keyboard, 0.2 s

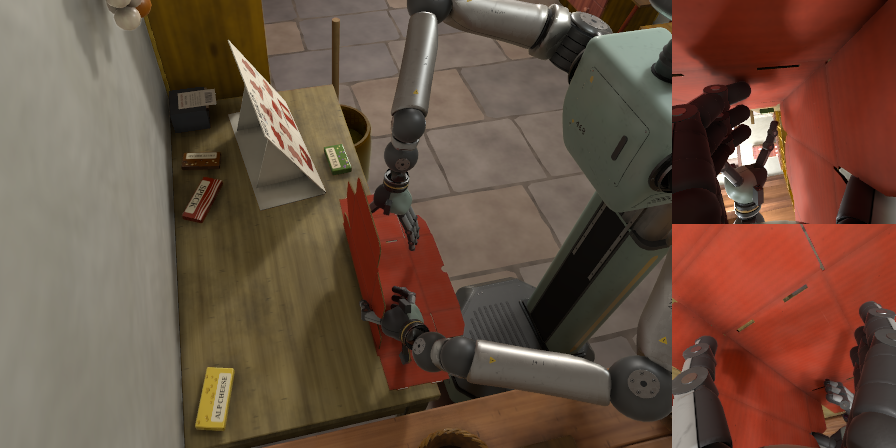R 136 1058 789, -7 98 -18, 94 0 -34, 126, tips 0 -74 145, 23 74 147, 0 74 147, -23 74 147. L 114 1079 597, -35 54 77, -94 -19 -29, 63, tips 0 41 145, 23 -38 146, 0 -40 146, -23 -40 146. Base. Camera 1961, 1 79 61, 100 -1 0

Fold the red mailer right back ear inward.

R> a4 r2 w37 k3 q7 j2 middle 0 1 -1 L> x3
